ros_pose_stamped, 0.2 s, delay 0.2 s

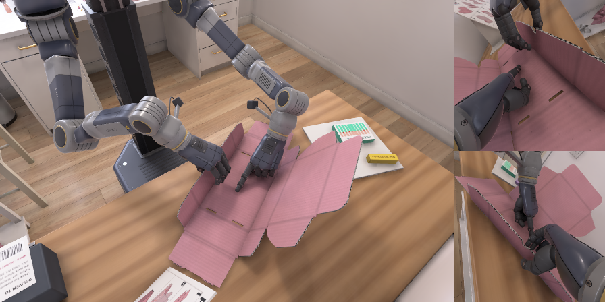R 594 -21 44, 10 6 -99, 69 71 12, 29, tips 15 25 124, 21 70 125, 4 69 125, -13 68 121, -28 71 109. L 638 114 -18, 1 0 -100, -37 93 0, 0, tips 31 -85 85, 28 -147 92, 6 -40 64, -10 -38 58, -22 -38 55. Base. Camera 948 -236 639, -51 38 -77, 57 82 2
right_pose: {position: {x: 0.5936, y: -0.0207, z: 0.0440}, orientation: {x: 0.377, y: 0.924, z: 0.048, w: 0.037}}
right_gripper: {position: 0.0294}
right_thumb: {thumb_x: 0.0152, thumb_y: 0.0249, thumb_z: 0.1244}
right_index: {index_x: 0.0210, index_y: 0.0696, index_z: 0.1251}
right_middle: {middle_x: 0.0038, middle_y: 0.0689, middle_z: 0.1255}
right_ring: {ring_x: -0.0127, ring_y: 0.0681, ring_z: 0.1213}
right_little: {little_x: -0.0279, little_y: 0.0710, little_z: 0.1091}
left_pose: {position: {x: 0.6384, y: 0.1141, z: -0.0181}, orientation: {x: -0.190, y: 0.982, z: 0.000, w: 0.003}}
left_gripper: {position: 0.0000}
left_thumb: {thumb_x: 0.0310, thumb_y: -0.0846, thumb_z: 0.0845}
left_index: {index_x: 0.0275, index_y: -0.1472, index_z: 0.0923}
left_middle: {middle_x: 0.0056, middle_y: -0.0404, middle_z: 0.0635}
left_ring: {ring_x: -0.0096, ring_y: -0.0376, ring_z: 0.0583}
left_little: {little_x: -0.0223, little_y: -0.0378, little_z: 0.0546}
base: {forward: 0.0000, left: 0.0000, turn_left: 0.000}

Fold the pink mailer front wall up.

right_pose: {position: {x: 0.5943, y: -0.0208, z: 0.0433}, orientation: {x: 0.377, y: 0.924, z: 0.048, w: 0.036}}
right_gripper: {position: 0.0164}
right_thumb: {thumb_x: 0.0152, thumb_y: 0.0316, thumb_z: 0.1244}
right_index: {index_x: 0.0209, index_y: 0.0633, index_z: 0.1251}
right_middle: {middle_x: 0.0038, middle_y: 0.0610, middle_z: 0.1255}
right_ring: {ring_x: -0.0127, ring_y: 0.0614, ring_z: 0.1213}
right_little: {little_x: -0.0275, little_y: 0.0631, little_z: 0.1091}
left_pose: {position: {x: 0.6377, y: 0.1151, z: -0.0208}, orientation: {x: -0.190, y: 0.982, z: 0.013, w: -0.002}}
left_thumb: {thumb_x: 0.0306, thumb_y: -0.0842, thumb_z: 0.0870}
left_index: {index_x: 0.0279, index_y: -0.1473, index_z: 0.0921}
left_middle: {middle_x: 0.0063, middle_y: -0.0421, middle_z: 0.0648}
left_little: {little_x: -0.0216, little_y: -0.0379, little_z: 0.0546}
base: {forward: 0.0001, left: 0.0000, turn_left: 0.000}
